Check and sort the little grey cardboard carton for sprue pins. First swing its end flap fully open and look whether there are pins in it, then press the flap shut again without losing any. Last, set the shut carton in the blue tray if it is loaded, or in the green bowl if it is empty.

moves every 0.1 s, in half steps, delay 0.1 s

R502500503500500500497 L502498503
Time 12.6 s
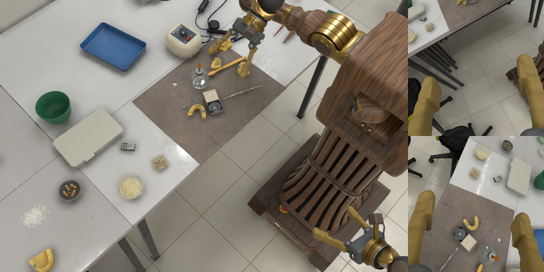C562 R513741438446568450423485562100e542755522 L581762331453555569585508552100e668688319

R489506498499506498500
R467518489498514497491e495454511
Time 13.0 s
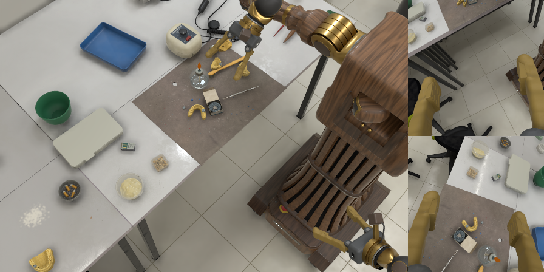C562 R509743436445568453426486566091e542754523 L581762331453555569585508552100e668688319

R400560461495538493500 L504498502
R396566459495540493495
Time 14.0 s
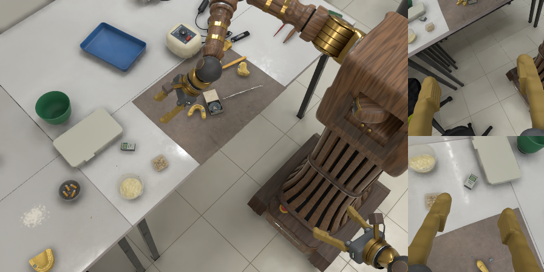C562 R463773418434574487478497597064e526721501 L581762331453555569585508552100e669688319

R403568461497538495500
R412574467495532496500
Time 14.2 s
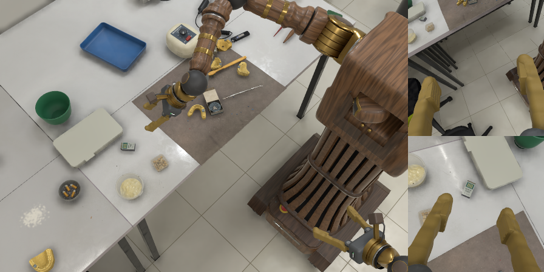C562 R453779414435575495490498599061e522717490 L581762331453555569585508552100e669688319

R428582478496524498500
R445588488497516500500
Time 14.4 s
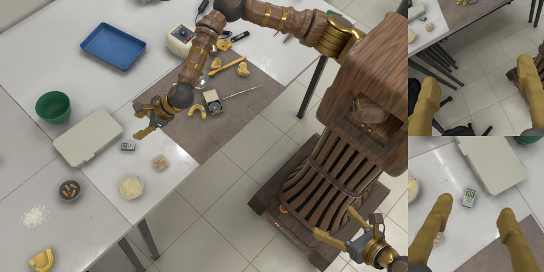C562 R445786411435576501500499600061e520718478 L581762331453555569585508552100e669688319

R462584498
R477568502
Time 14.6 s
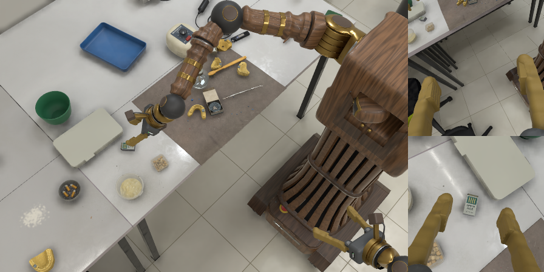C562 R440794409436577503504499600061e518721470 L581762331453555569585508552100e669688319

R488544504
R496520505
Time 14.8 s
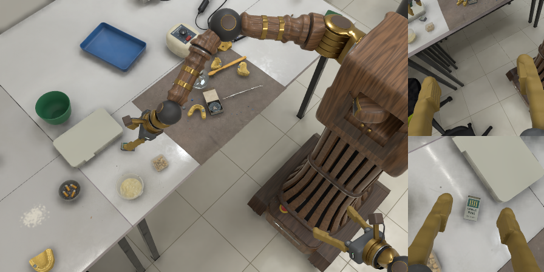C562 R438800409436577504505499600061e517725466 L581762331453555569585508552100e669688319

hold
hold
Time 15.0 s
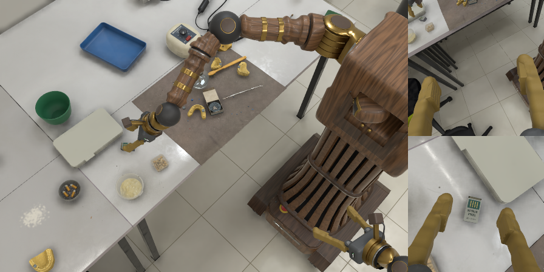C562 R437802409436576503505500600061e517727465 L581762331453555569585508552100e669688319

hold
R505498504
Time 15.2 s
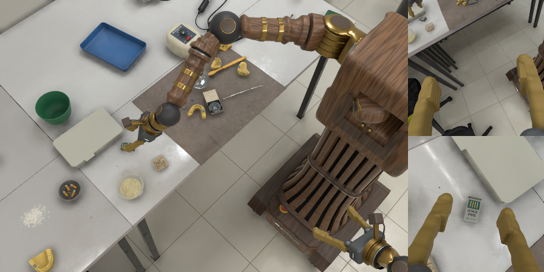C562 R437802409436576503504500600061e517727465 L581762331453555569585508552100e668688319

hold
R507496503
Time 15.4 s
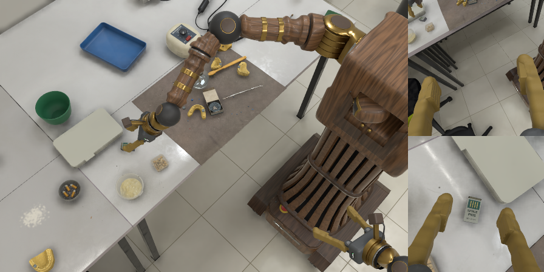C562 R437802409436576503504500600061e517727465 L581762331453555569585508552100e668688319

hold
R506496505
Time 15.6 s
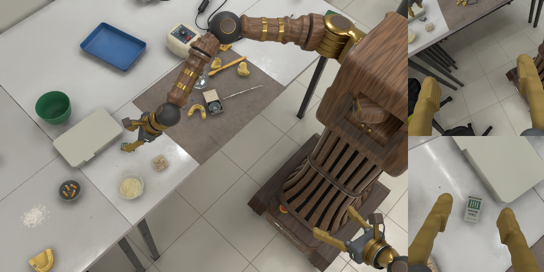C562 R437802409436576503504500600061e517727465 L581762331453555569585508552100e668688319

hold
hold
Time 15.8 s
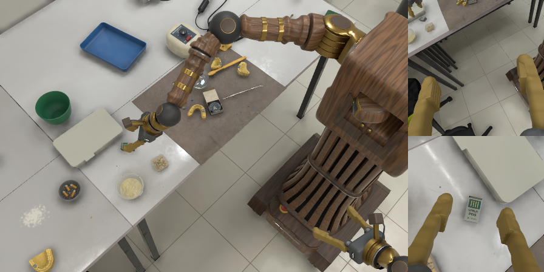C562 R437802409436576503504500600061e517727465 L581762331453555569585508552100e668688319

hold
R501512504499500498493
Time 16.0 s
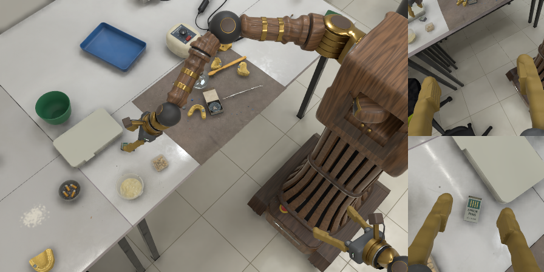C562 R437802409436576503504500600061e517726465 L581762331453555569585508552100e668688319

R497526507499500498487
R493538507
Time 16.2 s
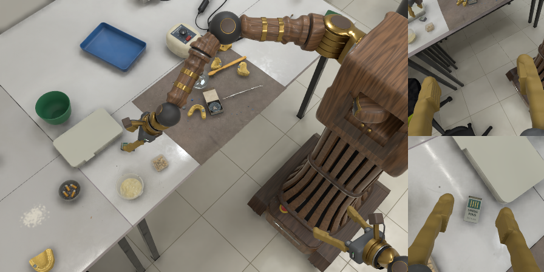C562 R437802409436577503504500600058e517727465 L581762331453555569585508552100e668688319

R494538509500498500497
R496536508
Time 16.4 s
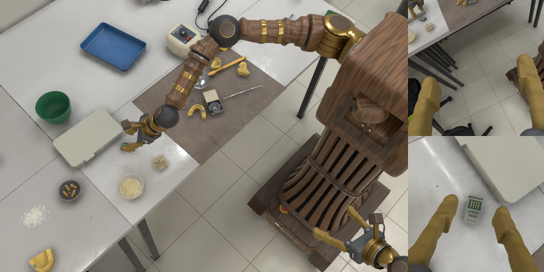C562 R436807410436577503504500600045e517729464 L581762331453555569585508552100e669688319

R499532506500498500497
R501530504
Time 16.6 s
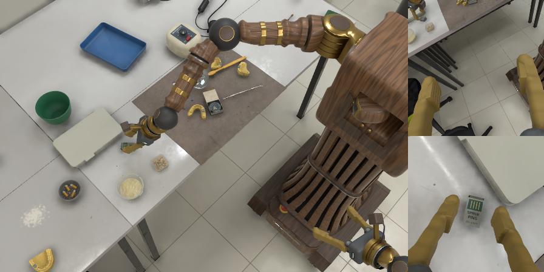C562 R435810410436577502504500600042e517731463 L581762331453555569585508552100e669688319

R503528505
R503520505
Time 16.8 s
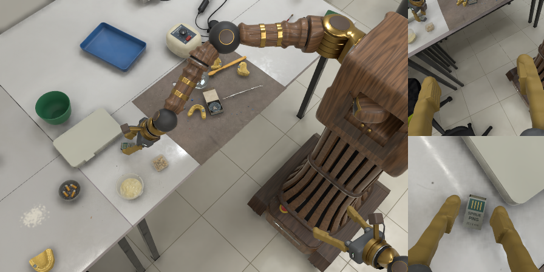C562 R434813410436577502503500600042e517733461 L581762331453555569585508552100e668688319

R505512507
hold
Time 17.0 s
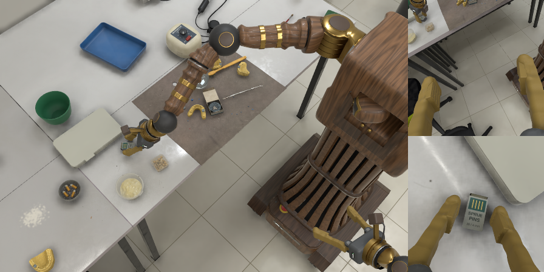C562 R434815410436577502503500600042e517734461 L581762331453555569585508552100e668688319

hold
hold
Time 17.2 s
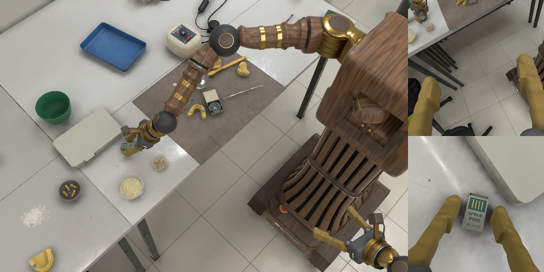C562 R434816410436577502503500600042e517735460 L581762331453555569585508552100e668688319

R506496505501500502480
hold
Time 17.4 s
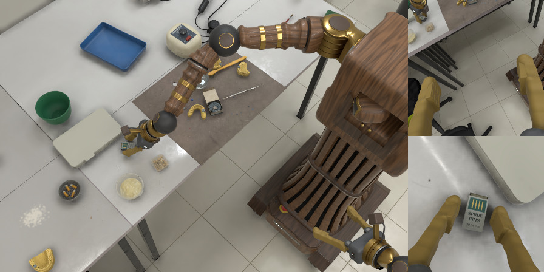C562 R434816410436577502503500600042e517735460 L581762331453555569585508552100e668688319

hold
hold
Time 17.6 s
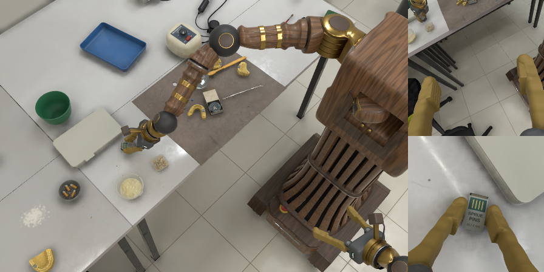C562 R434816410436577502503500600025e517735460 L581762331453555569585508552100e668688319

hold
hold
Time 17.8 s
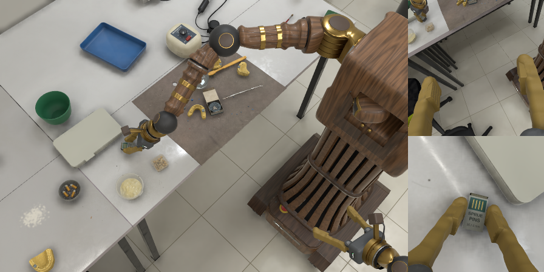C562 R434816410436577502503500600025e517735460 L581762331453555569585508552100e668688319

hold
hold
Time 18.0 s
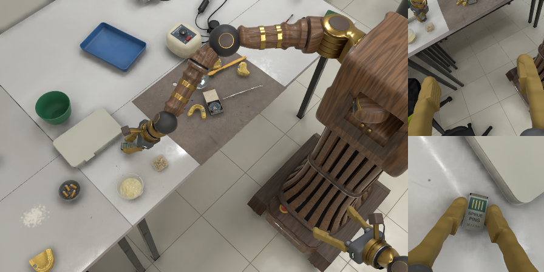C562 R434816410436577502503500600025e517735460 L581762331453555569585508552100e668688319

hold
hold
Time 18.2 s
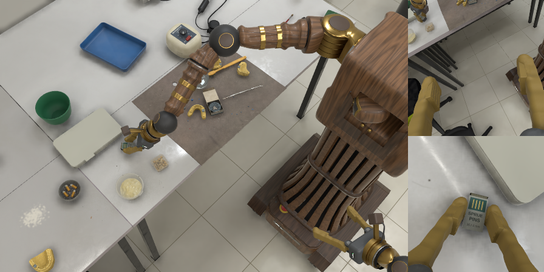C562 R434816410436577502503500600025e517735460 L581762331453555569585508552100e668688319

R514470502498492501500 L494500509500500500496
R523442498497482502500 L486500518500498500488
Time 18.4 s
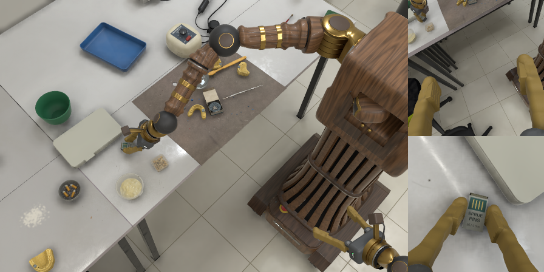C562 R434816410436577502503500600025e517735460 L581762331453555569585508552100e668688319

R535416494494470502500 L474500526
R545408490494462502500 L468498531499498498493
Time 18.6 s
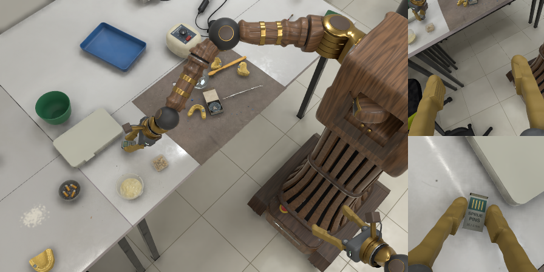C562 R436810409435576497496501600025e517732464 L579762332453555569585508552088e667688319

R551418486492458503500 L464498533500498497500
R556436485493456505500 L463500534500496497492
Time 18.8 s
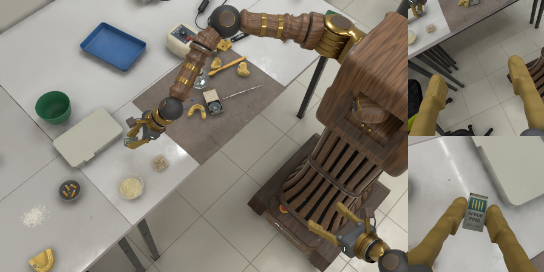C562 R440802408436576487484504599025e517727472 L576762335453555569585507552081e665688320

R560458484493456505500e506502543 L463500534
R562474483492456503500 L461500535500496500493
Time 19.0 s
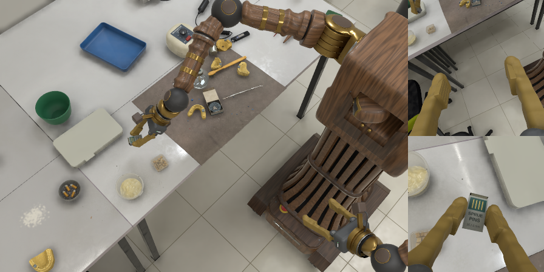C562 R444796406437574477471505596025e518725479 L572762338453556568584506553073e662688321

R562482483492454503500 L463500534500496500500
R562484483491454504500 L463500534502496499493
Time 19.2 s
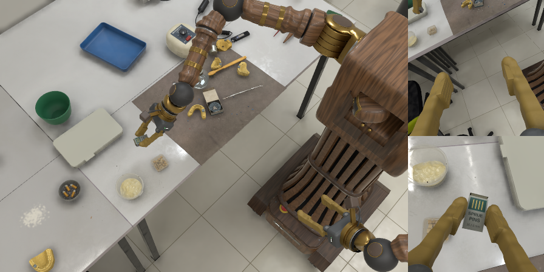C562 R450794404440573467458507591025e520725486 L568762340452556568584506554066e659688322

R564484483491454504500 L463500534
R564484483492456503500 L463500534502498499492
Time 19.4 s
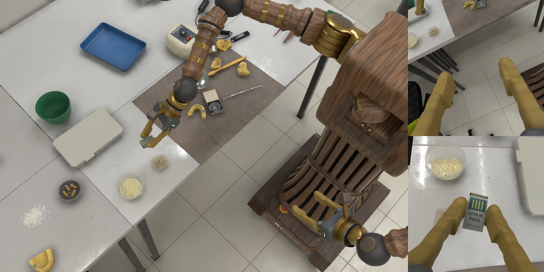C562 R455793402444571456446509583025e521726491 L565763343452556568583505555059e656688323

R564484483492456503500 L461500535
R566484485492456503500 L463500534499496498493
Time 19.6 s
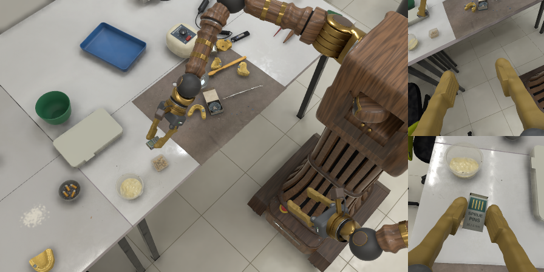C562 R460791401450569448435510575025e522727495 L561763346452556568583505555051e653688324

R566484485492456503500 L463500534
R568484485492454503500 L463498534500496497492
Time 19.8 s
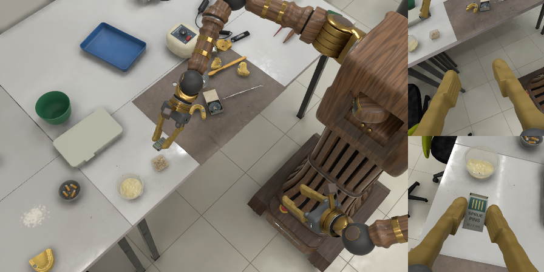C562 R466790399457567440425511565025e524727498 L558763349452556567583504556044e650688325

R568484485492454503500 L462500532
R567482484491454504500 L463500534502496499493
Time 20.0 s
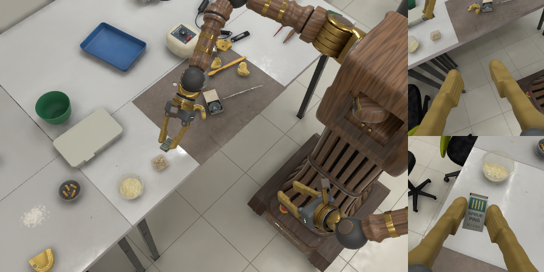C562 R471789398466565433416511554025e525727501 L554763352452557567582503557036e647688327

R567482484492454506500 L463498534
R567482484492454506500 L463500534500496500493
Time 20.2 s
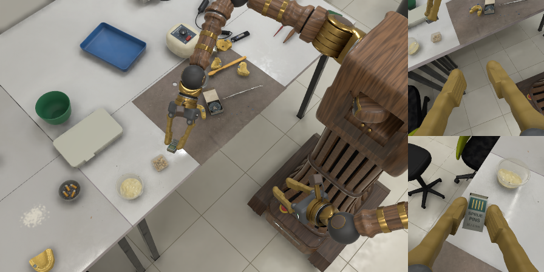C562 R476788396474563427410512541025e526728503 L550763355451557567582503557029e644689329

R567482484493454505500 L463500534
R568482485492456503500 L463500534502498499492
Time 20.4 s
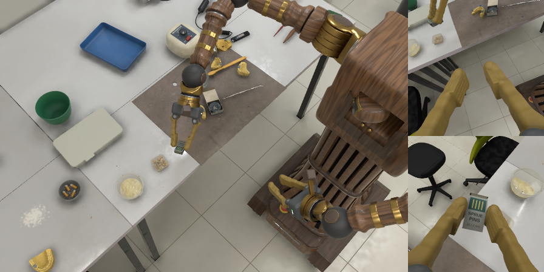C562 R482786394484561423405511528025e526730504 L547763357451557566581503558022e641690331

R568480485492456503500 L463498534502496499500
R567480487491454504500 L464500536500496497495
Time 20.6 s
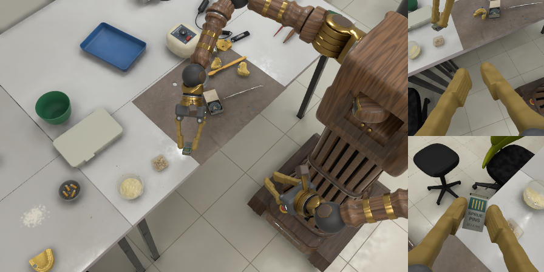C562 R488785393494559420402510515025e527732505 L543763360451557566581502558014e638690332

R566480485491454504500 L464502536
R567482487491454504500 L464504536
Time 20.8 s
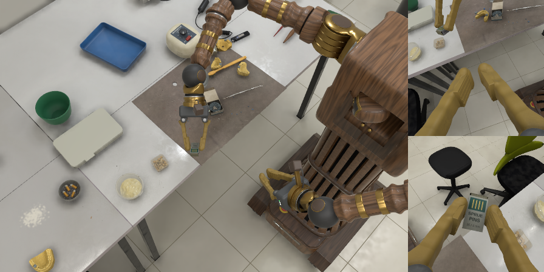C562 R493784391504557418400509501025e527733505 L540763363451557566580501559009e635691335

R567482487492454506500 L464506536502498499500
R565482488493454505500 L466508534502496499491
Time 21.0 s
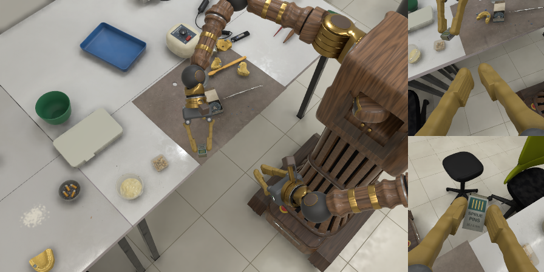C562 R499782390515555418401508487025e526734504 L536764366451557566580501559009e632692337

R565482488493454505500 L467512536
R565482488492454503500 L470516537
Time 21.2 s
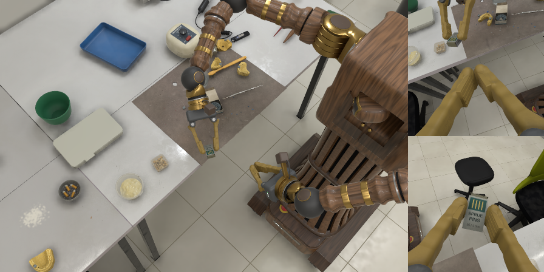C562 R504781389526554420404506473025e525734503 L533765369451557565580500560000e629693339

R563484489492456503500 L474522536
R562484490492456503500 L477524534
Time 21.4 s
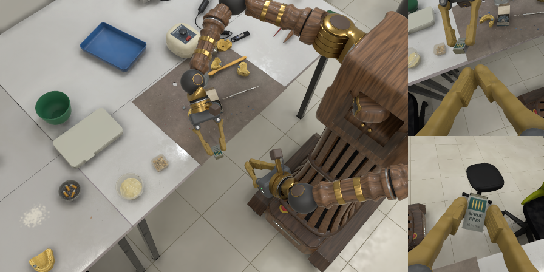C562 R510779387536552423409504460025e524734500 L529767372451557565580500561000e626695341

R553486492492464503500 L484522529
R541488492495472503500 L487516524
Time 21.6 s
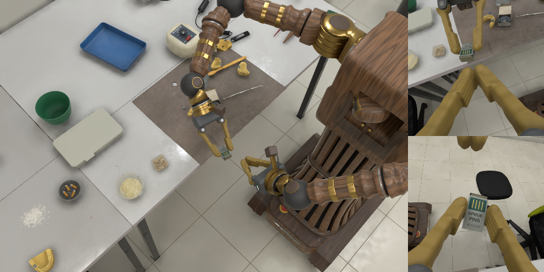C562 R515778386546551427415502448025e523734498 L527769375451557565580500560000e623697343

R526492499497484502500 L495510513
hold
